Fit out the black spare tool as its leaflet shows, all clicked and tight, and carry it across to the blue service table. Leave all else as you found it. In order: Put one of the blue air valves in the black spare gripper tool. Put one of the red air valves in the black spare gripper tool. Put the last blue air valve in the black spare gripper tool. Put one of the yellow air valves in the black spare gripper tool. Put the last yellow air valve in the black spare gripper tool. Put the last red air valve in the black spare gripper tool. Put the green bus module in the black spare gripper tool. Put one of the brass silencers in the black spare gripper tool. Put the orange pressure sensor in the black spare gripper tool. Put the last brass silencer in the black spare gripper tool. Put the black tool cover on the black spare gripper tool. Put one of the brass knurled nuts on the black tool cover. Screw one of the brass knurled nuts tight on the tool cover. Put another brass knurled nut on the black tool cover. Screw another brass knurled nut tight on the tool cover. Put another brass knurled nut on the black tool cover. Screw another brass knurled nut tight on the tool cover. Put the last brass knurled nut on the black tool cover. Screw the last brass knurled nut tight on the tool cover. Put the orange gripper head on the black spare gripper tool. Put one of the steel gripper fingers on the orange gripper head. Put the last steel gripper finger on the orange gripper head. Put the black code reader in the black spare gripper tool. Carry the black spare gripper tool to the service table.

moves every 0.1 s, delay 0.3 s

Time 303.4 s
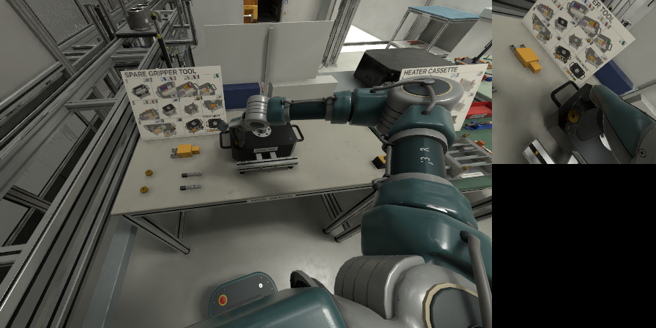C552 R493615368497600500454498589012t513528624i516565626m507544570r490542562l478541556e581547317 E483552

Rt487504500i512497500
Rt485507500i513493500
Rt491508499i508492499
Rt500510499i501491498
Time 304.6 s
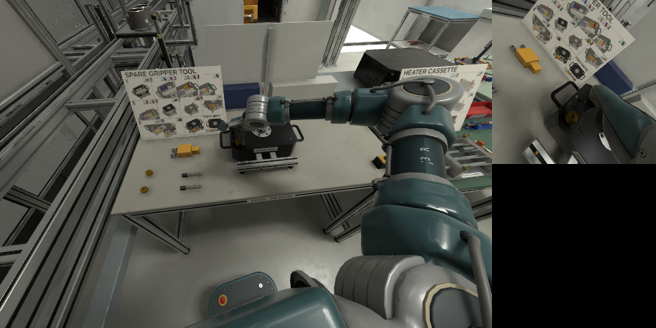C552 R493615369497600500454498589003t502534625i527560626m507544570r490542562l478541556e581546317 E483552

Rt512511496i495489496
Ri495488496
Rt508513496
Rt502499500i498501500
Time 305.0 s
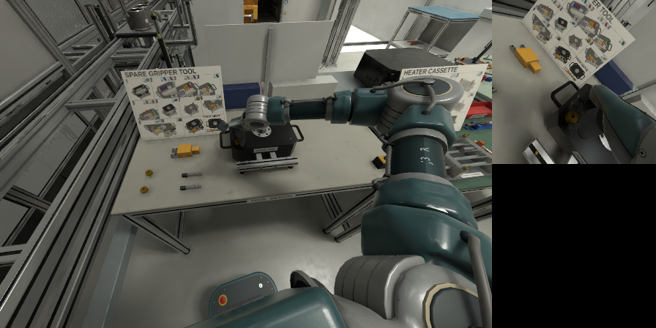C552 R493615369497600500454498589009t509530625i521563626m507544570r490542562l478541556e581546317 E483552

Rt500496500i500504500
Rt499496500i501504500
Rt495498499i505502499
Rt489501500i510499500
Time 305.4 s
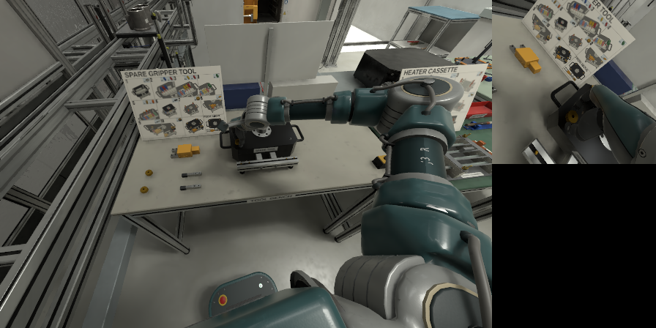C552 R493615368497600500454498589012t514528625i515565626m507545570r490542562l478541556e581547317 E483552

Rt486506500i514495500
Rt488507500i511493500
Rt496509499i504492499
Rt505511499i496489498
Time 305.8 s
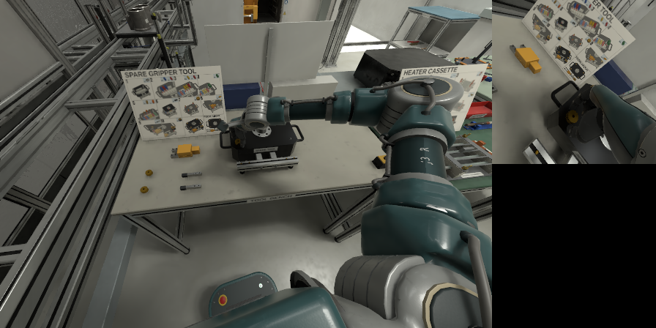C552 R493615368497600500454498589015t506525624i523567626m507545570r490542562l478541556e581547317 E483552

Rt510513499i493487497
Rt511507500i494491497
hold
Rt511507499i495492497
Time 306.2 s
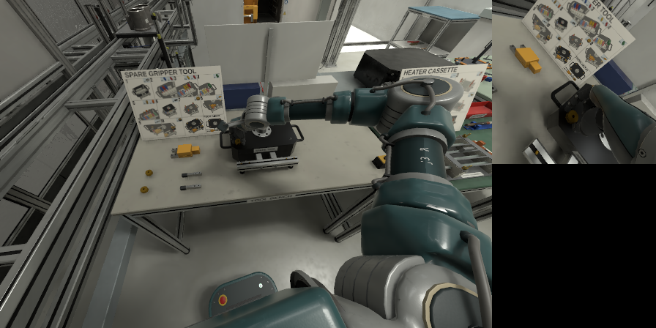C552 R493615368497600500454498589001t500535624i529558625m507545570r490542562l478541556e581547317 E483552

Rt511508498i494491496
Rt512508497i494491496
Rt512509497i494490496
Rt511511497i494489496
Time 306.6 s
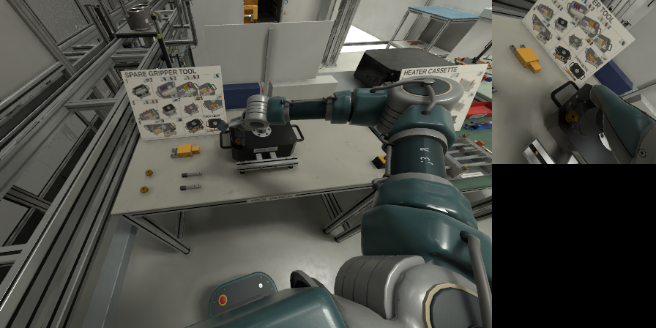C552 R493615368497600500454498589004t503533625i526560626m507545570r490542562l478541556e581546317 E483552

Rt510512496
Rt509513496i497488496
Rt503499500i497500500
Rt501497500i499503500
